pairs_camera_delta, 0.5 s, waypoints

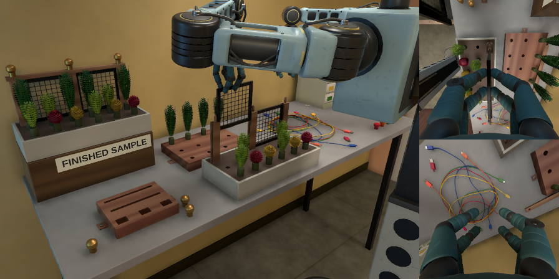R 308 -268 1312, 0 91 41, -99 5 -11, 32, tips 19 -24 131, 19 24 131, -19 24 131, -19 -24 131. L 55 -158 965, 1 91 42, -58 -33 74, 1, tips 19 8 132, 19 -9 132, -19 -9 131, -19 9 130. Base. Camera 552, 0 -91 -41

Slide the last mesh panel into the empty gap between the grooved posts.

R: position x=+0 y=+0 z=+0 grip=+1 thumb thumb_x=+0 thumb_y=+0 thumb_z=+0 index index_x=+0 index_y=-1 index_z=+0 middle middle_x=+0 middle_y=+0 middle_z=+0 ring ring_x=+0 ring_y=+1 ring_z=+0 | L: position x=+1 y=+63 z=+30 rotation rx=-0.3 ry=-0.1 rz=+0.2 grip=-1 thumb thumb_x=+0 thumb_y=-7 thumb_z=-3 index index_x=+0 index_y=+13 index_z=-6 middle middle_x=+0 middle_y=+10 middle_z=-5 ring ring_x=+0 ring_y=-9 ring_z=-4 | base forward=+0 left=+0 turn_left=+0.0
